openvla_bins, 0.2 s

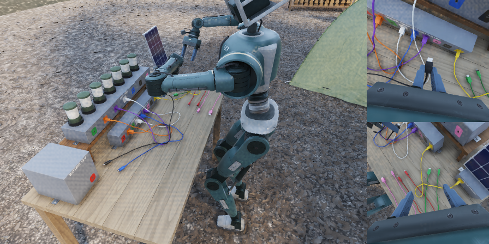R 25 -407 1498, -28 92 27, -73 -39 56, 75. L -107 -159 1318, -34 72 61, 14 -60 79, 17. Base. Camera 813, -5 -79 -61

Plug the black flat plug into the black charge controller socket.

128 128 128 128 128 128 173 116 122 157 127 137 135 0 128 128 128
